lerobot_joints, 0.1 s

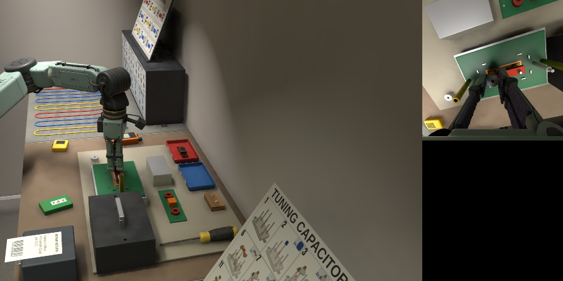R joints -71 94 76 124 -101 -99 142, 610 62 92, 1 0 -100, -29 -96 0, 23. Torso joints 619. Base. Camera 474 -1078 750, 31 84 -45, 95 -31 7
{"j1.pos": -71.3, "j2.pos": 94.1, "j3.pos": 75.7, "j4.pos": 124.0, "j5.pos": -101.2, "j6.pos": -99.3, "j7.pos": 142.5, "grip.pos": 19, "t1.pos": 618.9, "forward.pos": 0.0, "left.pos": 0.0, "turn_left.pos": 0.0}

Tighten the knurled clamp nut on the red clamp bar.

{"j1.pos": -71.3, "j2.pos": 94.0, "j3.pos": 75.7, "j4.pos": 123.9, "j5.pos": -101.5, "j6.pos": -99.6, "j7.pos": 142.8, "grip.pos": 31, "t1.pos": 619.0, "forward.pos": 0.1, "left.pos": 0.0, "turn_left.pos": 0.0}
